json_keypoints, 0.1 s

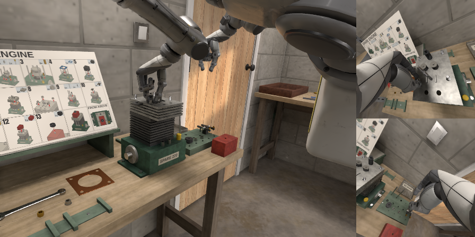R 592 -247 352, 0 0 -100, 100 -1 0, 11, tips 15 31 134, 17 70 135, 7 47 80, -11 44 71. L 611 15 255, -1 -2 -100, -90 -43 1, 1, tips 16 -38 134, 17 -63 135, 7 -47 71, -11 -45 63. Base. Camera 42 512 422, 64 -71 -29, -73 -68 6
{"right": {"points": [592.0, -247.4, 472.0, 576.7, -247.2, 352.0, 607.5, -247.4, 352.0], "thumb": [15.5, 31.5, 133.7], "index": [16.9, 70.0, 135.2], "middle": [6.8, 47.1, 79.9], "ring": [-10.6, 43.6, 71.1]}, "left": {"points": [612.1, 17.2, 375.3, 601.8, 10.8, 255.4, 621.1, 19.9, 255.2], "thumb": [16.4, -37.6, 134.3], "index": [17.2, -62.8, 135.1], "middle": [7.0, -47.4, 71.3], "ring": [-10.8, -44.7, 63.0]}, "base": [0.0, 0.0, 0.000]}

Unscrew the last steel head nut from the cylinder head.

{"right": {"points": [592.0, -247.0, 471.9, 576.8, -246.8, 351.9, 607.3, -247.0, 352.0], "thumb": [15.6, 31.4, 133.7], "index": [16.8, 69.6, 135.1], "middle": [6.8, 47.2, 80.1], "ring": [-10.6, 43.8, 70.8]}, "left": {"points": [611.1, 15.2, 375.4, 604.5, 7.6, 255.4, 617.0, 23.2, 255.4], "thumb": [16.4, -47.6, 131.3], "index": [18.2, -53.8, 132.1], "middle": [7.0, -47.4, 69.3], "ring": [-10.8, -45.1, 61.1]}, "base": [-0.1, -0.1, 0.000]}
